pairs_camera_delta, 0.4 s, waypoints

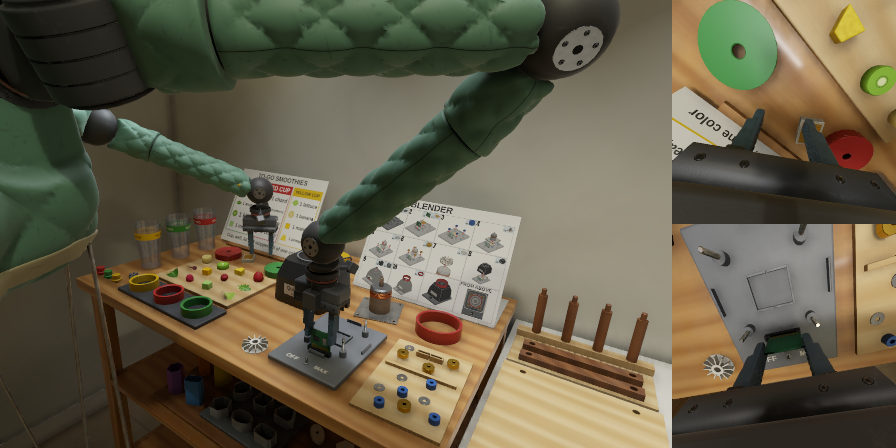R -33 234 828, -4 96 28, 83 19 -53, 49. L -256 91 1331, -3 96 28, -100 -4 2, 54. Base. Camera 524, 3 -96 -28

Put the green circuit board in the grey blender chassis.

R: position x=+0 y=+3 z=-2 rotation rx=+0.2 ry=+0.0 rz=+0.1 grip=-4 | L: position x=+1 y=+0 z=+0 | base forward=+0 left=+0 turn_left=+0.0
